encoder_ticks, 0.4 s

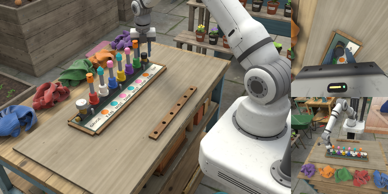R joints 16 48 82 0 51 35, 667 -177 88, 0 0 -100, -78 -63 0, 38. Torso joints 537. Base. Camera -104 746 752, 51 -61 -61, -78 -62 -4
2233,2594,2975,2047,2623,2447,38,537,0,0,2048

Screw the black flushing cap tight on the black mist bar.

2232,2594,2975,2048,2623,2509,19,537,0,0,2048
